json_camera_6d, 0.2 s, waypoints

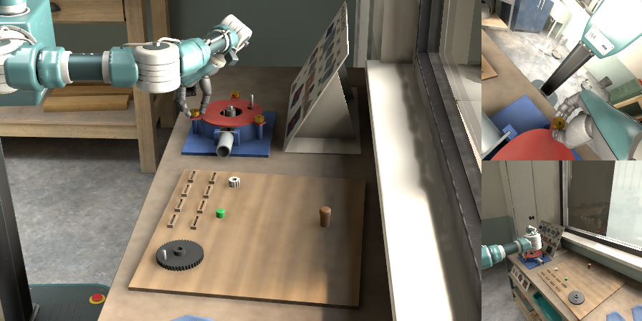R -119 -130 1996, 0 88 48, -99 7 -13, 19, tips 15 29 125, 24 63 126, 6 63 126, -10 40 66, -22 39 60. Base. Camera 906, -3 -88 -47
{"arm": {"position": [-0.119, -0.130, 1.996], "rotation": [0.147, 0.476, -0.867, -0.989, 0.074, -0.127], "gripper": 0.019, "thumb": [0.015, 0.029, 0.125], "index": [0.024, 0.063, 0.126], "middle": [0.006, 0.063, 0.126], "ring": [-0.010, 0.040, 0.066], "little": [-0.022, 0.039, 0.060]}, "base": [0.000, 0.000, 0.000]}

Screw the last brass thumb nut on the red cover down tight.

{"arm": {"position": [-0.118, -0.130, 1.996], "rotation": [0.102, 0.474, -0.875, -0.995, 0.058, -0.085], "gripper": 0.004, "thumb": [0.016, 0.039, 0.122], "index": [0.023, 0.059, 0.125], "middle": [0.006, 0.060, 0.124], "ring": [-0.010, 0.040, 0.065], "little": [-0.021, 0.039, 0.059]}, "base": [0.000, 0.000, 0.000]}
